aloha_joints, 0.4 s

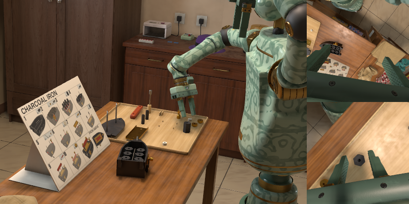R joints 79 78 -97 114 128 -82 104, 321 -322 871, -27 37 -89, 80 60 1, 42. L joints -5 131 74 110 -87 146 -172, 243 228 1352, 4 0 -100, -1 100 -1, 110. Torso joints 324. Base. Camera 499 1714 1635, -1 -94 -33, -100 -1 6
[-0.083, 2.287, 1.288, 1.917, -1.527, 2.549, -2.999, 1.00, 1.372, 1.370, -1.699, 1.988, 2.236, -1.434, 1.818, 0.39, 0.324, 0.000, 0.000, 0.000]

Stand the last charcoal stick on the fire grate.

[-0.083, 2.288, 1.287, 1.916, -1.527, 2.548, -2.999, 1.00, 1.368, 1.354, -1.700, 1.946, 2.271, -1.469, 1.774, 0.39, 0.324, 0.000, 0.000, 0.000]
